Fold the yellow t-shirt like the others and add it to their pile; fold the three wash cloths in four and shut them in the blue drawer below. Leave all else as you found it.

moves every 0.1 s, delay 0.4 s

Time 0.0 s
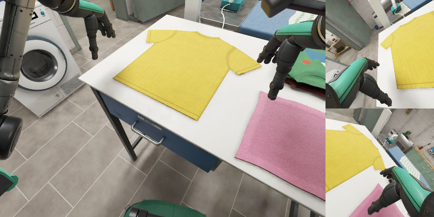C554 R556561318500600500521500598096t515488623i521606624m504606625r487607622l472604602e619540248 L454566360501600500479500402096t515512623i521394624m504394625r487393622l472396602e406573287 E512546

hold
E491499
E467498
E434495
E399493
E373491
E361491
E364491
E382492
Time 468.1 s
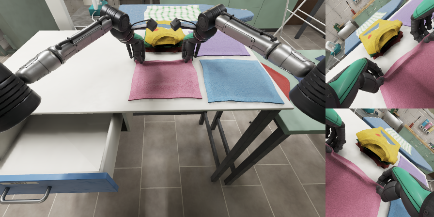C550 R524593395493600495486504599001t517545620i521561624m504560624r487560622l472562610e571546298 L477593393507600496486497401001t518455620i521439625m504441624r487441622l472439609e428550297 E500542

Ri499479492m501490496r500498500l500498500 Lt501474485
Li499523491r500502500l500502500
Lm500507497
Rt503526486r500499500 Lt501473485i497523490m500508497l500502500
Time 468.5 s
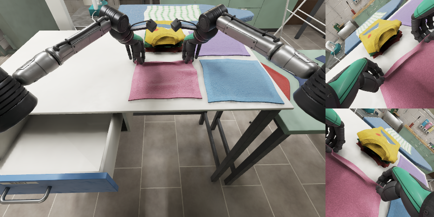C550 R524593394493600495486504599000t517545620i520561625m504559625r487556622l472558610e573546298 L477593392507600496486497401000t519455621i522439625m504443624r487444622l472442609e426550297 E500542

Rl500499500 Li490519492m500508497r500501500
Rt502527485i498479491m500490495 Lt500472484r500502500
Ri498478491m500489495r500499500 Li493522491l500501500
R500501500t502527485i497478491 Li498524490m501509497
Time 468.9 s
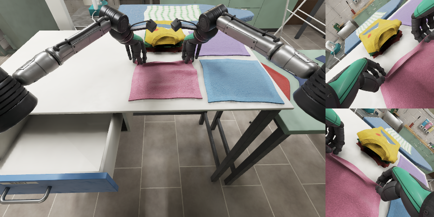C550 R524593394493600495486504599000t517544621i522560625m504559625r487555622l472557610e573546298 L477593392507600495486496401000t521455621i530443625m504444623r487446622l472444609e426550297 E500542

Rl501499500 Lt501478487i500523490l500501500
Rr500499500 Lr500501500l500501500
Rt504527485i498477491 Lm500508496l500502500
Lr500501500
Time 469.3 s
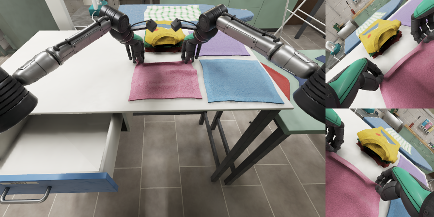C550 R524593394493600495486504599000t518545621i526560625m504559625r487554622l472556610e573546298 L477593392507600495486496401000t519449619i520442626m504444624r487448622l473446610e426550297 E500542

R502499500501500500500 L499498500501499501500i500524489
R502496499502500500500 L499495499502499500500
R502491498503500500500m501489495 L499491498503500500500
R501487497504500500500 L499488496504500500500t500480488r500501500
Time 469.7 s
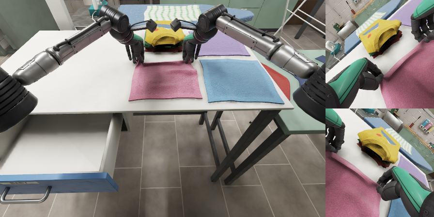C550 R524593394493600495486504599000t514546621i516561626m503558625r487553622l473555610e573546298 L477593392507600495486496401000t520447618i519441626m504447624r487449622l473447610e426550297 E500542

R500485496505500501500i504476490 L499485495505500500500
R500485495506500501500l500499500 L500485494505500499500
R500486493506500501500 L499485493506500499500e484497495
R500486491506500501500 L500486491506500499500
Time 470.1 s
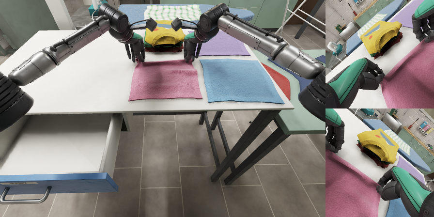C550 R524591393493600498485501599000t515546621i515562626m503558625r487553622l473555610e576546297 L477591391507600498487499401000t520447618i524442626m504448623r487450622l473448610e424550296 E500542

R501486489507500501500 L499485489507500499500
R501485487507500501500 L500485487508500499500
R501486485508500501500 L499486485508500499500
R500487484508500501500 L499487484508500499500
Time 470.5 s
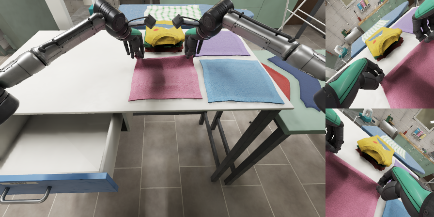C550 R524585391492599506486492599000t515546621i516562626m503558625r487553622l473554610e581546295 L477585389508599507487508401000t520446619i524442626m504448623r487450622l473448610e419550294 E500542

R500490484508500502500 L499490484508500499500
R501492484508500502500 L500492484508500499500
R501495483508500501500e518501488 L500495484508500499500
R500496483508500501500 L500497484508501499500
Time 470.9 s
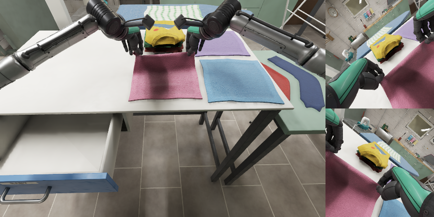C550 R525580386491598518486481597000t515546621i516562626m503558625r487553622l473554610e589546292 L477579384510598518487519403000t520446618i524442626m504448623r487450622l473448610e411550291 E500542

R500498482508499501500 L500498483508501499500
R500498482509498502500 L499498482509501499500t500480488
R500499482509498502500 L499499481509501499500e484503485
R501499481508499502500 L500500481508502499500
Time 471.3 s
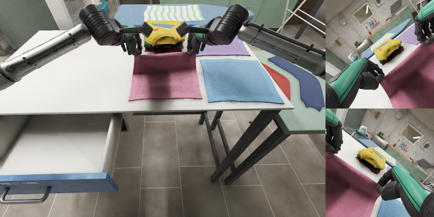C550 R525576380489595529486469594000t515546621i516562626m503558625r487553622l473554610e597547287 L477576378511595529487531406000t520446618i524442626m504448623r487450622l473448610e404552286 E500542

R501499482508499501500 L500500482508502499500t500480487m501507497
R501501482508499501500i504475490 L499501483507502499500
R500504482507499501500 L500503482507501499500i495525489
R501506482507499502500 L500506482507501499500l500501500
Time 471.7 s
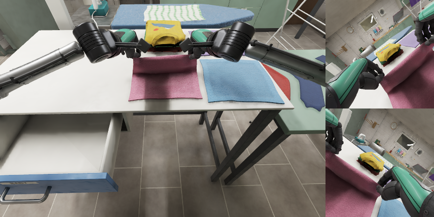C550 R524576373486590541485457589000t515546621i516562626m503559625r487553622l473554610e603549281 L477576370513590541486543411000t520446619i524441626m504448623r487450622l473448610e398554280 E500542

R501510481507498502500 L500510481508501499500
R501513480507498501500r500499500 L500513480508501498500r500501500
R501516480507499501500 L500516480507501498500
R501517481507499502500 L500518481506501499500
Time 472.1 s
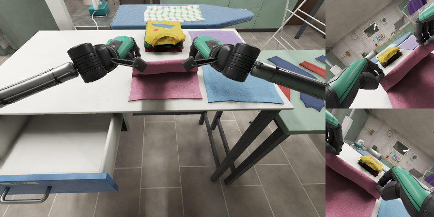C550 R525576366484585550485448584000t515546621i516562626m503559625r487553622l473554610e608552275 L477576363516585550485552416000t520446619i524441626m504449624r487450622l473448610e393557274 E500542

R502517483506499502500 L500517483506501499500
R501515486505499501500e505505489 L501515486505501499500
R501512490504499500500 L500512490504501499500
R501508493 L500509493
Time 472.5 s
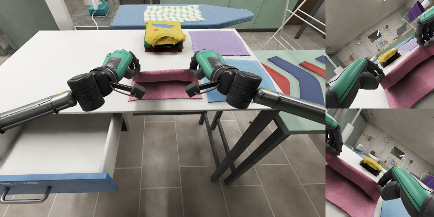C550 R525582358481579558484439578000t515546621i516562626m503559625r487552622l473554610e612557268 L477582356519579559485561422000t520446619i524441626m504449624r487451622l473449610e389561267 E500542

R500504496501500501500
hold
hold
hold
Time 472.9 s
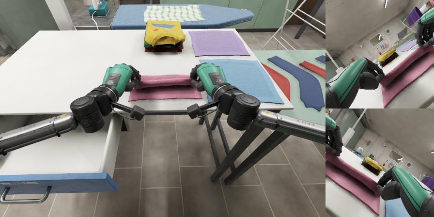C550 R525587353479575563484434573000t515547621i516562626m503559625r487552622l473554610e614559263 L477587351521574564485567427000t520446619i524441627m504449624r487451622l473449610e388565262 E500542

hold
hold
hold
R501500500 L499500500
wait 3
R500500499499500499500t504523487i504476490m501489495r500501500l500501500 Lt499483489i495523490m501505497r500499500l500499500
R500500499498500499500t502510496i504483494m501494497r500504500l500504500 L500500499498500501500t497496498i496515494m500500499r500496500l500496500
R500500498496500499500t500493502i503495498m501500499r500508500l499508500 L500501498496500501500t495515504i496503498m500492501r500489500l499491500
R500501498495500499500t498487504i501498499m501501500r500507500l500506499 L500500497495500501500t495517506i495501499m500494502r500492500l500495500
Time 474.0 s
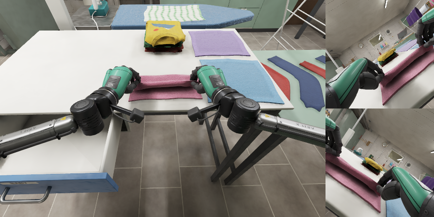C550 R525588352479574564484433573000t515547621i516562626m503559625r487552622l473554610e614560262 L477588350521574564485567427000t520446619i524441627m504449624r487451622l473449610e387566261 E500542

R500501497494500499500t497481503i501503499m501506499r500509500l501507500 L500501497494500501500t494525506i499497499m500487502r500491500l499491500
R500501496494500499500t498483502i501506500m500506500l500507500 L500501496494500501500t497519503i499493500m500490501r500492500l499491500e499492505
R500501496494500499500t499493500i500504500m500504500l500505500 L500501496494500501500t499511501m500494500l500493500
R500501495494500498500t501500500i500502500r500502500l500503500 L500501495493500502500t500501500i499499500m500500499r500499500l501498500
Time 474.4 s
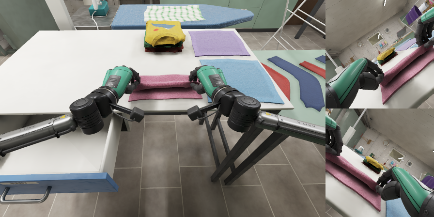C550 R525588352480577561484436575002t517543622i520561626m504559625r487558622l472560609e614559263 L477588350520577561485564425000t519451620i522442626m504446624r487444621l472443609e387565261 E500542

R500501494493500498500t500503500l500501500 L501501493493500502500t501499500i500498500m500499500r500498500l501498500
R500501492493500498500t500502500 L501501492493500502500m500499500r500499500
R499501491493500499500 L501502491493500501500
R499501490493500499500m500501500r500501500l500501500 L500502491493500501500r500499500
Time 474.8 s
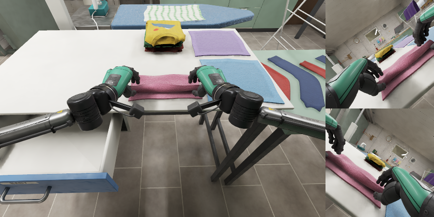C550 R526589350481582554483443580024t515526624i521565625m504565625r487565622l473567609e615558263 L477589348519582554484557420022t514473625i521436625m504435625r487435622l472434610e387562263 E500542

R500501491493500498500 L500501490493500501500
R500501490494500498500t500499500 L500500490494500501500
R500501488496500499500 L500500488496500501500
R500500487497500500500 L500500487497500501500
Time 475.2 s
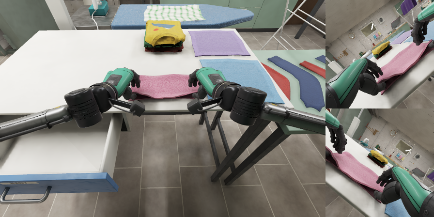C550 R525590346483587546482452586022t515529624i521565625m504565625r487566622l473568609e615556264 L477590344517587546482548414022t515472625i521435625m504435625r487435622l473433610e387561264 E500542

R500500486497500500500 L501500486497500501500
R500500486497500499500 L500500487
R500500489 L500500489498500500500
R500499493498500499500 L500499492498500500500t500501500i500499500m500499500l500499500
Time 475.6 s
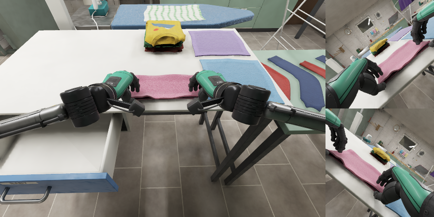C550 R526591342485591539481459589023t515528624i521565625m504566625r487566622l473568609e615554264 L477591339515591539482542411022t515472625i521435625m504435625r487434622l473432610e386560264 E500542

R500495496497500500500 L501496496497500501500
R500491499497500500500i500501500m500501500r500501500l500501500 L501491499497500501500m500499500r500499500
R500485501497500499500e500490505 L500485501497500501500
R499481502497500499500t500499500i500502500m500501500l500501500 L500481501497501500500t500501500i500499500m500499500r500499500l500499500
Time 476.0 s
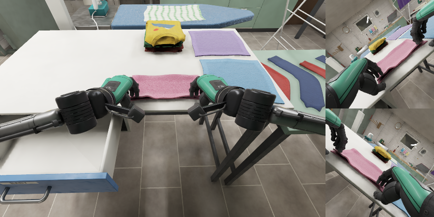C550 R526591337485592536481462590023t515528624i521565625m504566625r487566622l473568609e616554263 L477591334515592536482538410022t515472625i521435625m504435625r487434622l473432610e385559263 E500542

R499479501497500499500i500501500 L500478502497500500500
R500480501i500501500m500501500r500501500l500501500 L500479501497500501500t500501500i500499500m500499500r500499500l499498500
R500483501498499500500t500499500 L500483501t500501500
R500488501 L500488500499500500500
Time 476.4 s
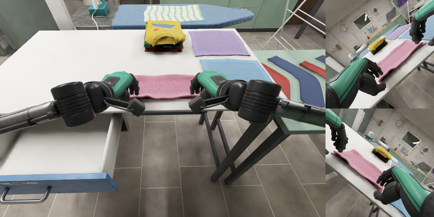C550 R526587336486594532480466592024t515528624i521566625m504567625r487567622l472569609e616552264 L477587334514594532481535408024t515472625i521434625m504434625r487433622l473432609e385558264 E500542

R500493500499500500500 L500494500
hold
hold
hold
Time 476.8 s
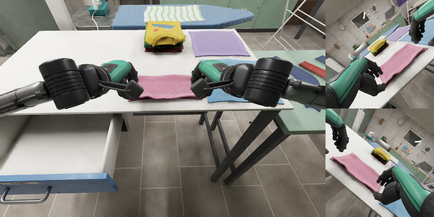C550 R525579337486595529480469593026t515527624i521567625m504567625r487568622l472570609e616549266 L477579334513595529481531407026t515473625i521433625m504433625r487432622l472430609e386555267 E500542

R503499502 L502499502499502500500t500501500i500499500m500499500r500499500
R507499504t500499500i500501500m500501500l500501500 L504499503499504501500l500499500e501495504
R513497507499500499500 L506498506499506502500t500501500i500499500m500499500
R518496510498500499500 L508497508498509502500t500502500i500499500m500499500r500499500
R524494513497501499500 L511496512497512502500i500499500m500499500l500499500
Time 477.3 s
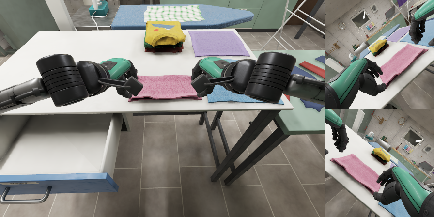C550 R525578337486595528480469593026t515526624i521567625m504568625r487568622l472570609e616548266 L477578334513595529481531407026t515474625i521433625m504433625r487432622l472430609e386554267 E500542

R528494515496501500500r500501500 L514496513496514503500i500499500m500499500r500499500
R532493518496501500500 L517496514496516503500
R534493519496500499500 L518495515496517504500i500499500m500499500r500499500l500499500
R537492520496501499500 L519495516497518504500
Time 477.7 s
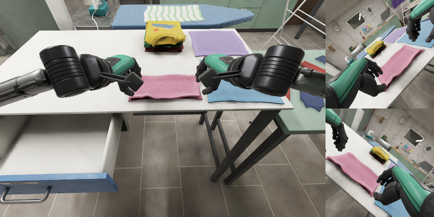C550 R530577339487595527480471593028t514526624i521568625m504568625r487568622l472571609e618546264 L480578337513596526472529408029t515475625i521432625m504431625r487431622l472429609e387553269 E500542

R538491521496501499500t501499500i500501500m500501500r500501500l500501500 L520496516497519504500t500501500i500499500m500499500r500499500l500499500
R539491521496501499500e502491497 L521496515497520504500i500499500m500499500l500499500
R539491521496501499500 L521496514498519504500t500502500i500499500m500499500r500499500l500499500
R538492521496501499500 L521497512498518504500i500499500m500499500l500499500
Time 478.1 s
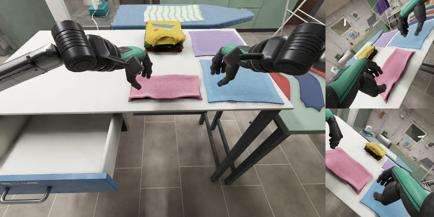C550 R543575346488597522480476595028t514526624i521568625m504568625r487569622l472571609e621543259 L486576342513598517451521415031t515476625i521430625m504430625r487430622l472428609e392551276 E500542

R536492520496501499500t500499500l500501500 L521499510498517504500
R533493518496500499500 L522500509498517503500
R530493517496500499500i500501500m500501500 L524501508498517503500
R525494514497501499500 L527502507498517503500
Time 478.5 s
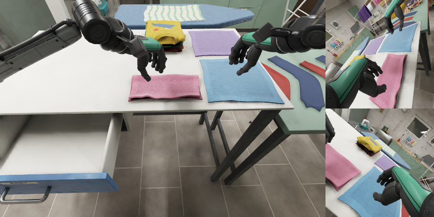C550 R559571354490598516481482597030t515525624i521569625m504569625r487570622l472571609e622540257 L495574348511599509429514431033t514477625i521429625m504429625r487429622l472427609e401550284 E500542

R521495512498501499500 L530504506499518503500e535494516
R515497508 L532506506499518503500
R509497505499500500500 L531506506499517503500i500499500m500499500r500499500l500499500
R504498502 L529507505499516503500
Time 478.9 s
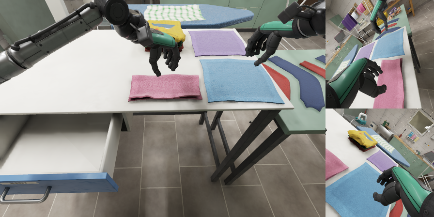C550 R574568363491599509482489598031t515524624i521570625m504570625r487570622l472572609e620539260 L505575352506600503412507453034t514478625i521429625m504429625r487428622l472426609e416548293 E500542

L526507504500514503500
L522507502501512503500
L517508501501509502500
R500500499 L511510501500507501500
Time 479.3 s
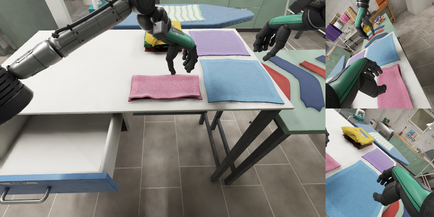C550 R580567366491599507482492598031t515524624i521570625m504570625r487570622l472572609e619539262 L518577355502600500403502476035t514478625i521428625m504428625r487428622l472426609e432546299 E500542

L507511500500505501500
L505512500500504501500
L504513500500504501500
L503511500
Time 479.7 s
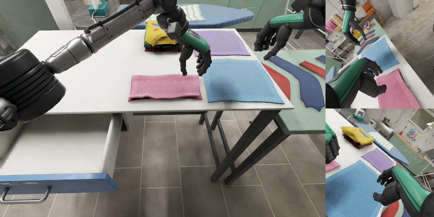C550 R580567366491599507482492598031t515524624i521570625m504570625r487570622l472572609e619539262 L525580356498600500400498491035t514478625i521428626m504428625r487427622l473425609e442545300 E500542

L502507500
L501503500500501500500
hold
hold
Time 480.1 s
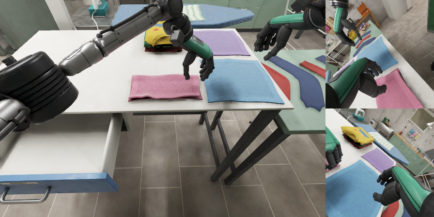C550 R580567366491599507482492598031t515524624i521570625m504570625r487570622l472572609e620539262 L528585356497600500400497498036t514478625i521428626m504428625r487427622l473425609e447547300 E500542

hold
L502502499501502501500
L503504498501505501500
L505506497500506501500
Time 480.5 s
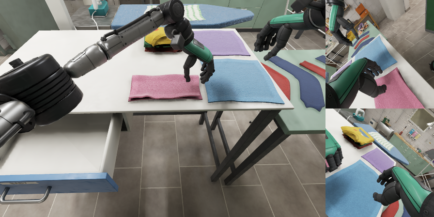C550 R580567366491599507482492598031t515524624i521570625m504570625r487570622l472572609e620539262 L529587356497600499400497500036t514478625i521428626m504428625r487427622l473425609e448547299 E500542

L504507498500505501500
L503507499500503501500
L501507500
L500507500
